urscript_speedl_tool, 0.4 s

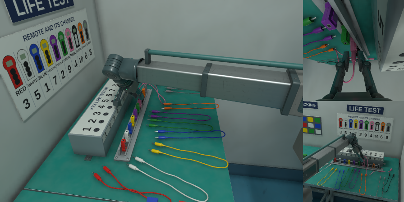R -76 459 778, 28 82 50, -88 0 48, 20. Base. Camera 538, -2 53 85, 100 4 0

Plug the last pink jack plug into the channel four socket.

speedl(in_tool([-0.026, 0.005, -0.078, 0.05, 0.08, 0.07]), a=5)
rq_move(201)
set_base([0.000, 0.000, 0.000])
